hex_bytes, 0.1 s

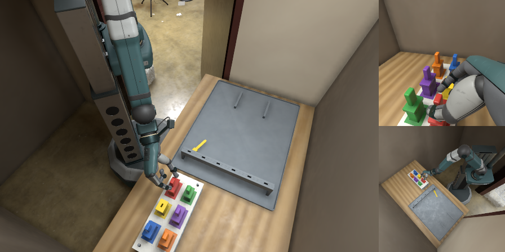R -56 686 275, 62 72 -31, -45 1 -89, 17, tips 15 24 124, 15 69 126, 6 43 74. Base. Camera 828, 0 81 58, 100 0 0

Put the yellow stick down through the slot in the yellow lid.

8E87DC70784D7497AAC5E800800800800800800800800800800800800
